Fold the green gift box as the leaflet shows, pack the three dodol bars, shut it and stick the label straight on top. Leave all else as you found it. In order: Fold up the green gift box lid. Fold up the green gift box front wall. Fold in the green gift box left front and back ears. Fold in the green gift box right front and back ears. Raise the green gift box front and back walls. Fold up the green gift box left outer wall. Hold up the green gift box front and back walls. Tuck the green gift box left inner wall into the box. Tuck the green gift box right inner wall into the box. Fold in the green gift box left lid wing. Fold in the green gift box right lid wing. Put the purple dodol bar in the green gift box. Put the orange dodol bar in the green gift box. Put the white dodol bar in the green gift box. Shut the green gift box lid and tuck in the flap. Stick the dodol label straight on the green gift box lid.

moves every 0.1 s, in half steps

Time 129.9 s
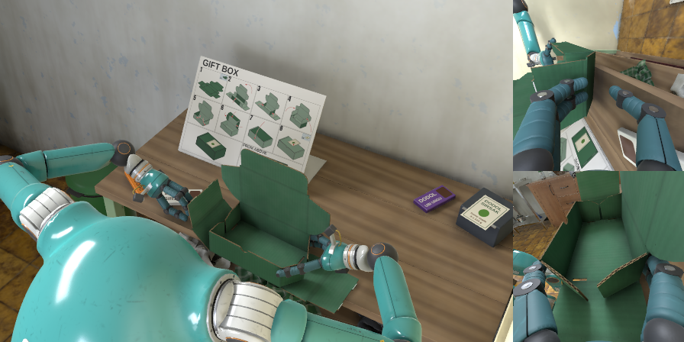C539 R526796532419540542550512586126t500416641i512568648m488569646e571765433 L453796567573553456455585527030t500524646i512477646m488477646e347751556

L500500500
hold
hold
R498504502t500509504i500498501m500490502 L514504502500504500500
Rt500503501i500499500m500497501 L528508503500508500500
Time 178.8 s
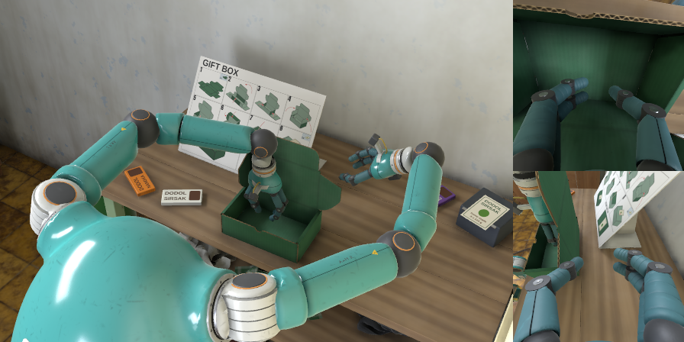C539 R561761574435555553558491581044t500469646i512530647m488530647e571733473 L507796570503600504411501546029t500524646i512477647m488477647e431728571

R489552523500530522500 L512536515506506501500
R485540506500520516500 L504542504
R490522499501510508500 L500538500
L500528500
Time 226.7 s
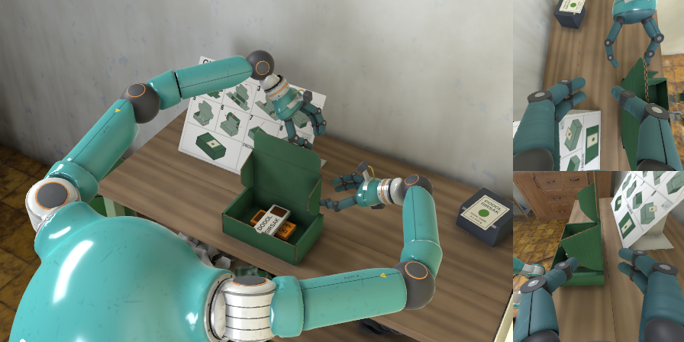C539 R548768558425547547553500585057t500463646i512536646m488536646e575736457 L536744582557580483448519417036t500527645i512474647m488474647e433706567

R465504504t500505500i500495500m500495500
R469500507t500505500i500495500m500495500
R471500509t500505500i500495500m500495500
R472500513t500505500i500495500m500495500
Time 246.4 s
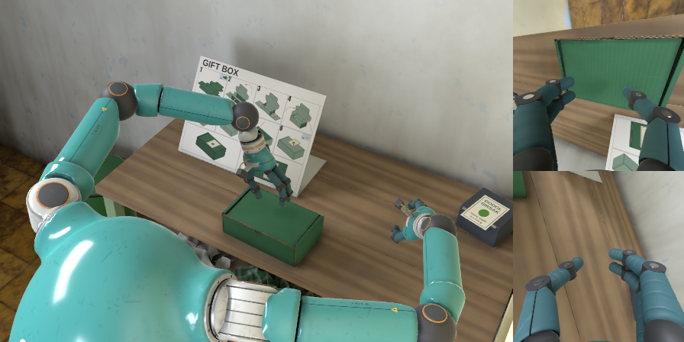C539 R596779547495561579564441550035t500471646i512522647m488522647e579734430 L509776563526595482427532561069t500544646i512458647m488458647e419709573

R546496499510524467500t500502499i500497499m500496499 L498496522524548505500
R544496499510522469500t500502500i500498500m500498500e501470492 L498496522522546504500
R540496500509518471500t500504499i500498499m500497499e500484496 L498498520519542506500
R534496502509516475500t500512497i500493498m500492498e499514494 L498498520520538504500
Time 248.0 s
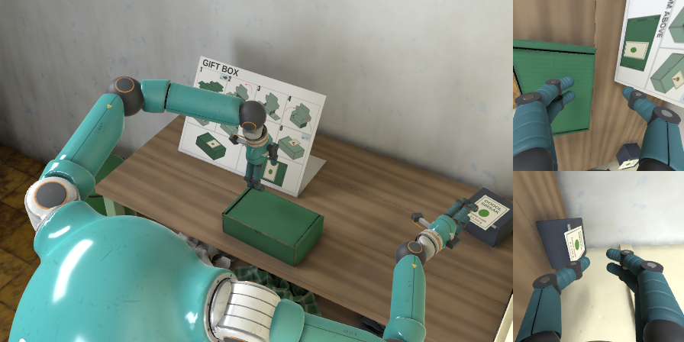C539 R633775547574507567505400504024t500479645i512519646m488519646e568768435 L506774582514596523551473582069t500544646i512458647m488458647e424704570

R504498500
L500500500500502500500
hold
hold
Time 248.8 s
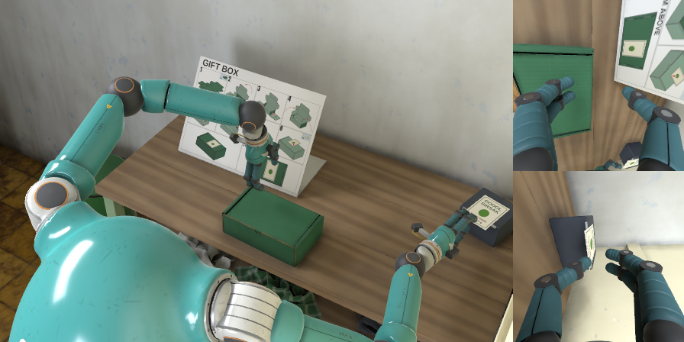C539 R635787548574506567504400504018t500482645i512517646m488517646e563775439 L506774582515596523552473581069t500544646i512458647m488458647e424704570

R520530518t500505499i500496499m500497499
R522514521t500498501i500501501m500501501
R520508520
R518504518
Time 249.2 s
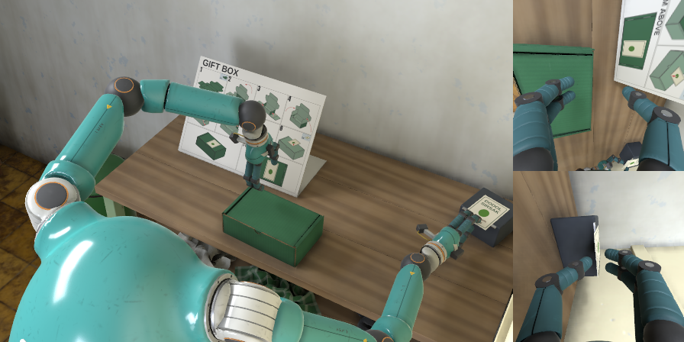C539 R639790553573505568504400503019t500482645i512517647m488518647e561777447 L506774582515596523552473581069t500544646i512458647m488458647e424704570

R511502511
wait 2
R500498500
Rt500504500i500495500m500495500
Rt500505500m500494500
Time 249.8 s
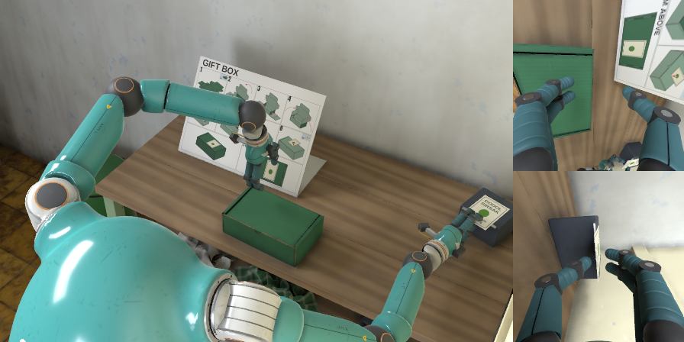C539 R640790553573505568504400503019t500481645i512517647m488517647e561776449 L506774582515596523552473581069t500544646i512458647m488458647e424704570

Ri500494500m500494500
Rt500505500i500494500m500494500
Rt500505500i500494500m500494500
Rt500505500i500494499m500494499
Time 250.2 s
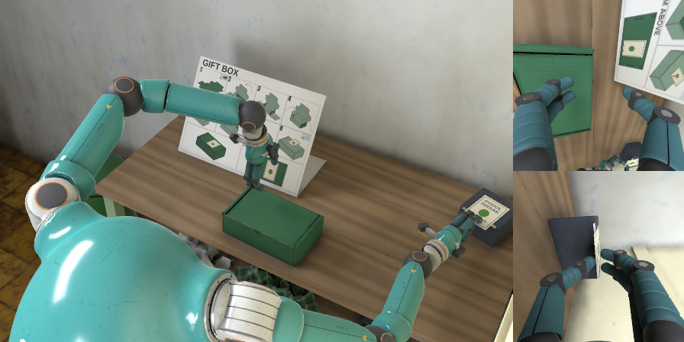C539 R640790553573505568504400503005t500488645i512510647m488510647e561776449 L506774582515596523552473581069t500544646i512458647m488458647e424704570

Rt500505500i500494499m500494499
Rt500505500i500496500
Rt500501500i500499500m500499500
Rt500509496i500494497m500493497
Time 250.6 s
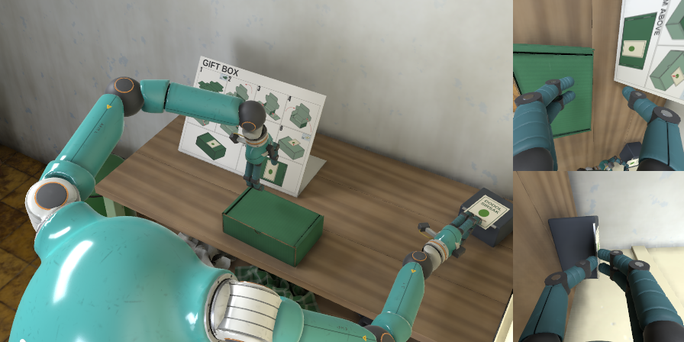C539 R640790553573505568504400503000t500491646i512506647m488506647e561776449 L506774582515596523552473581069t500544646i512458647m488458647e424704570

Rt500517490i500487493m500486493
Rt500522486i500483490m500482490
Rt500521487
Rt500521487i500483491m500482490
Rt500521488m500482491
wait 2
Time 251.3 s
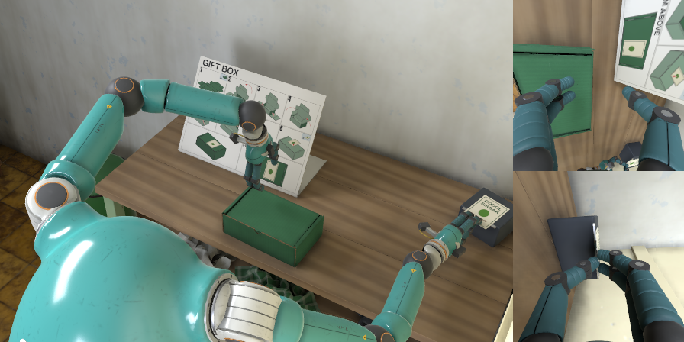C539 R640790554573505568504400503000t500493644i512505646m488505646e561776449 L506774582515596523552473581069t500544646i512458647m488458647e424704570

R498490498
R498478500
R498470500498500500500
R500468502
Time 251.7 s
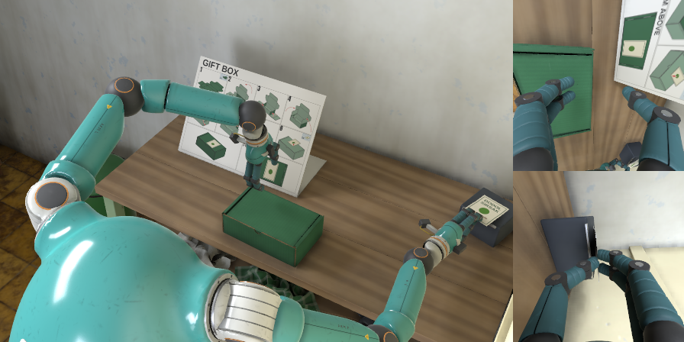C539 R640786554573505568504400504000t500493644i512505646m488505646e563774448 L506774582515596523552473581069t500544646i512458647m488458647e424704570

R505460507
R509454511
R513444511
R513438511
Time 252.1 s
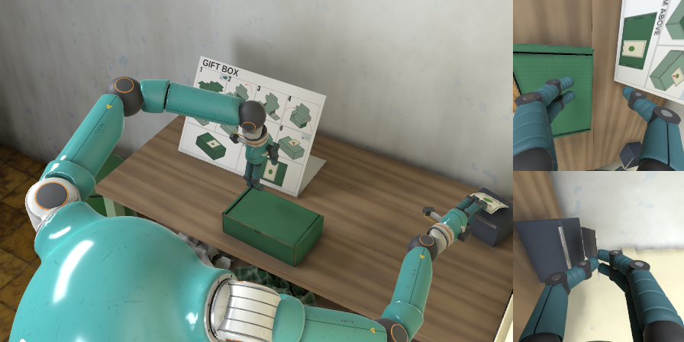C539 R642776556574505568504400504000t500493644i512505646m488505646e567768449 L506774582515596523552473581069t500544646i512458647m488458647e424704570

R506430505500500502500e529448495
R498430500e530448485
R498456498 Le498492498
R498488500
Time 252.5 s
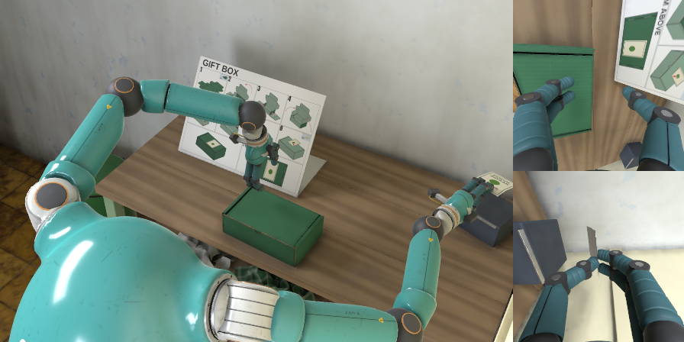C539 R642763556574506567504400504000t500493644i512505646m488505646e571759447 L505774582515596523552473581069t500544646i512458647m488458647e424703570

hold
hold
hold
hold
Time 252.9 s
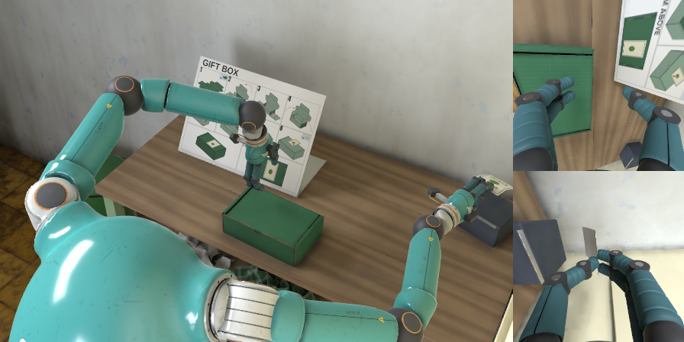C539 R642763556574506568504400504000t500493644i512505646m488505646e571759447 L506774582515596523552473581069t500544646i512458647m488458647e424703570

R456498497500498500500t500511495i500491497m500490496 L502496500
R410496496500496500500t500499500i500499500m500499500 L502494502498502500500
R394494494500496500500t500498500i500501500m500501500
R394494496500496500500t500497500i500503500m500503500
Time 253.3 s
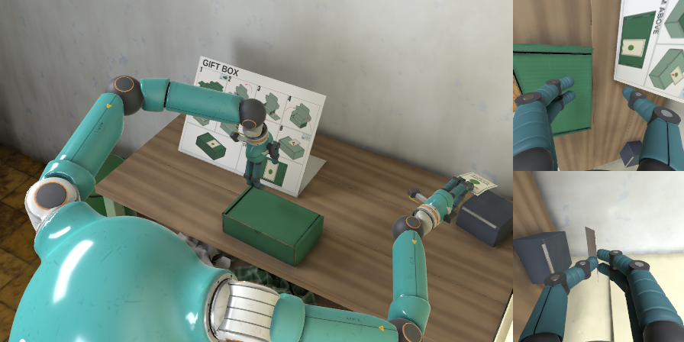C539 R627762555572506569504400504000t500491645i512505646m488506647e571761441 L506773583515596522553474581069t500544646i512458647m488458647e424703570

R396496496500496500500e498514482 L502500500
R398494497500496498500e497512490
R396496496500494498500e492516495
R394494498500494500500
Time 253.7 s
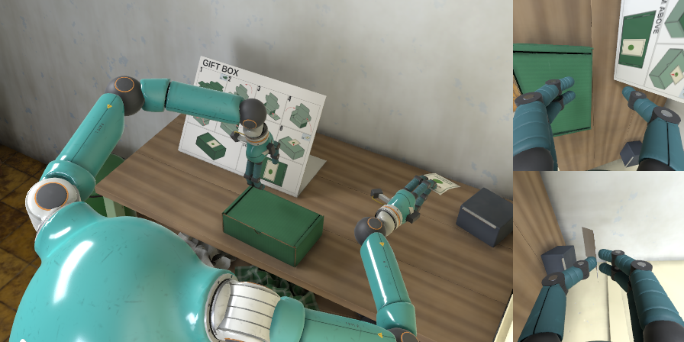C539 R604760555570505572503400504001t500490645i512508646m488508646e570765439 L506773583515596522553474581069t500544646i512458647m488458647e424703570

R396500496
R396500496500496500500t500500499
R396502498500494500500e482526518
R398502499500492500500e481524522
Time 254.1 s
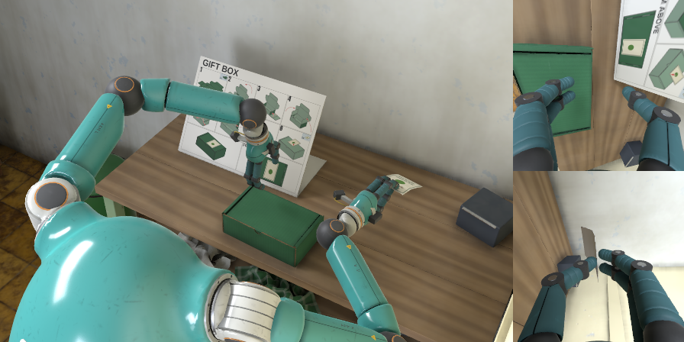C539 R581760555567506574504400504001t500490644i512508646m488508647e566771442 L506773583515596522553474581069t500544646i512458647m488458647e424703570

R396504498500494500500e475530527
R396506498500494500500e468534533
R398506499500494500500t500499500e466534534
R398508499500494500500e462534538
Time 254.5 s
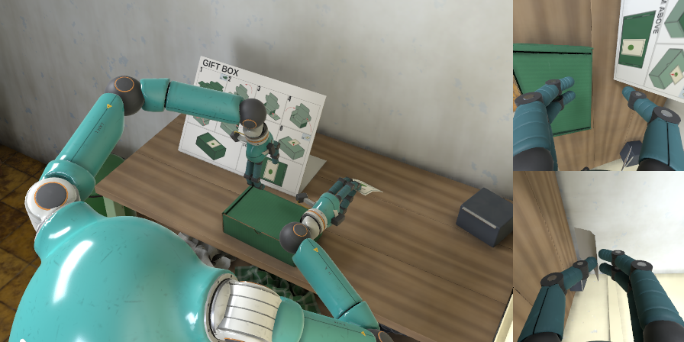C539 R557761554563506577504400504002t500489644i512508646m488508647e559778448 L506773583515596522553474581069t500544646i512458647m488458647e424703570

R397506501500492500500e457534541
R397504501500492500500t500500501e453532543
R397508501500494500500e449532543
R399510501500494500500e445530540
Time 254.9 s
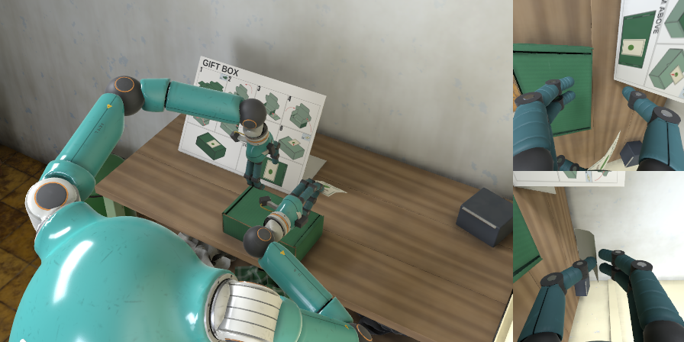C539 R534763555559506580503400505002t500489645i512508646m488508647e549785458 L506773583515596522553474581069t500544646i512458647m488458647e424703570

R407514500500494500500t500501500e448526534
R419514501500494500500e454522529
R439512501500494500500e464516520
R460508500e474510513
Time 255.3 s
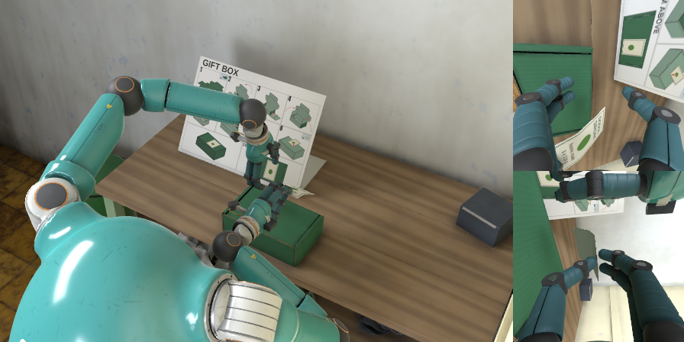C539 R516765555556506583503400505002t500489645i512508646m488508647e539790464 L506773583515596522553474581069t500544646i512458647m488458647e424703570

R478504500
R492502501
hold
R500500500
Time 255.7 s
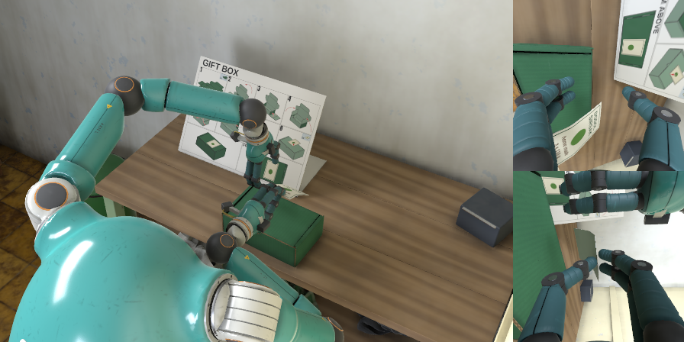C539 R513766555555506583503400505002t500489645i512508646m488508647e537791465 L506773583515596522553474581069t500544646i512458647m488458647e424703570

hold
Rt500500499
hold
hold
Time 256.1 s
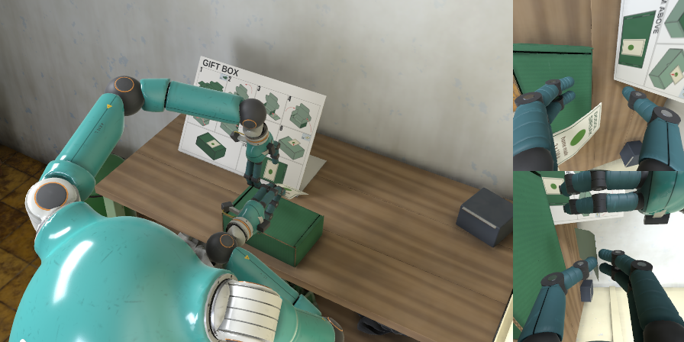C539 R513766555555506583503400505002t500490644i512508646m488508647e537791465 L506773583515596522553474581069t500544646i512458647m488458647e424703570

hold
hold
R497510494496500502500
R491518489493498505500
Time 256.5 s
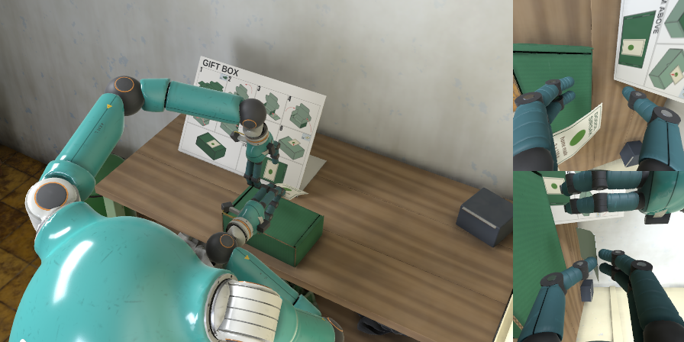C539 R513767555555507583503400506002t500489644i512508646m488508647e537791465 L506773583515596522553474581069t500544646i512458647m488458647e424703570

R489520487493498505500t500500501
R491520487491500505500
R491520487491500505500
R491520487491498505500
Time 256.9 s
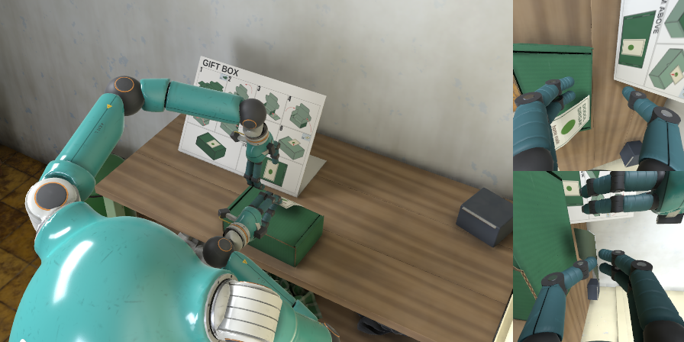C539 R511771552554514583508401512002t500489645i512508646m488508647e535794463 L506773583515596522553474581069t500544646i512458647m488458647e424703570

R491522489493498505500
R493522491493500505500e497504494
R495524493487500507500e496502498
R497526494483500510500e492504501
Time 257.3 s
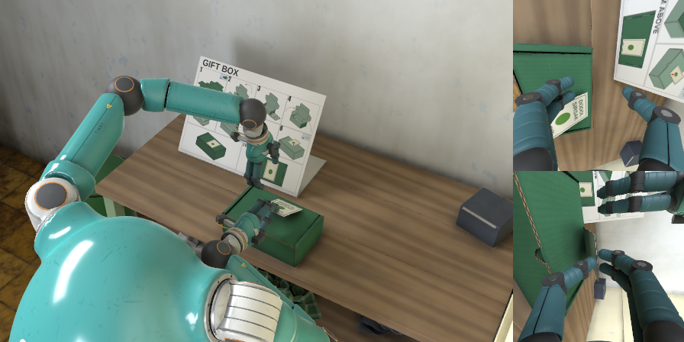C539 R509777550552522582512402519002t500489645i512508646m488508647e534795461 L506773583515596522553474581069t500544646i512458647m488458647e424703570

R496528496478500514500t500501499
R498524498478500514500
R500514500485500508500
R500506500494500503500
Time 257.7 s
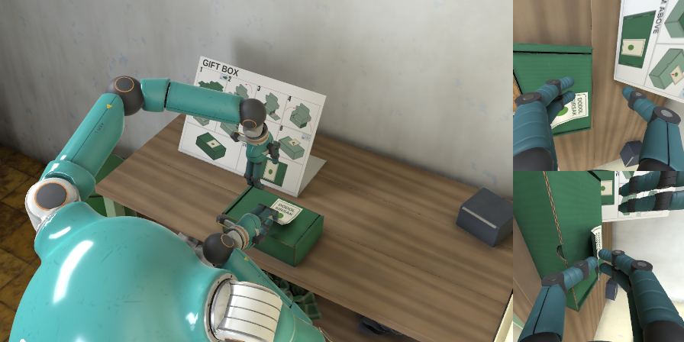C539 R509782549550538578520407532001t500490644i512508646m488508647e531796462 L506773583515596522553474581069t500544646i512458647m488458647e424703570

R500502500
hold
hold
L504502498
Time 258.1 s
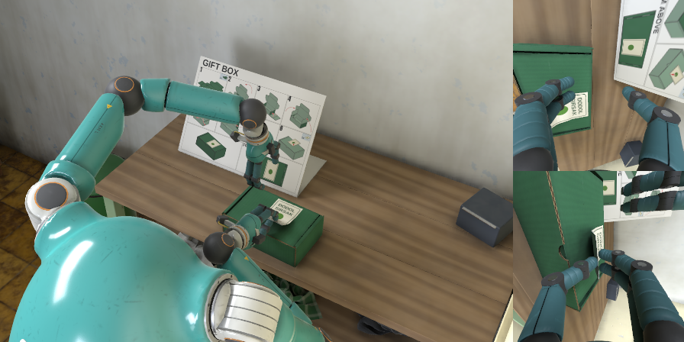C539 R509782549550539578521408533001t500490644i512508646m488508647e531796462 L506773583515596522553474581069t500544646i512458647m488458647e424703570

Rt500499500 L525512493500500502500
L548520483
L559524478
L561526481
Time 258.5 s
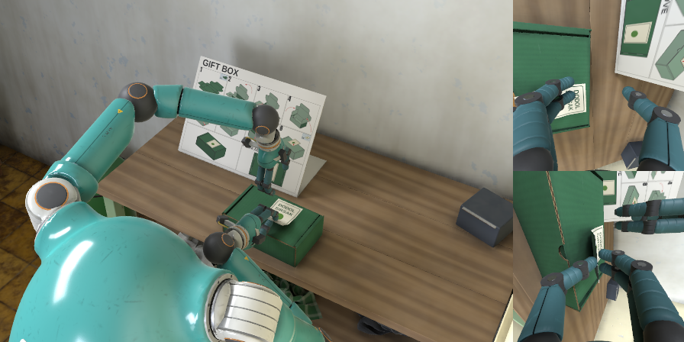C539 R509782549550539578521408532002t500490644i512508646m488508647e531796462 L515777580514597522553474581069t500544646i512458647m488458647e433707567

L554528482
L546530483500498500500
Rt500500501 L530532487
L513536491
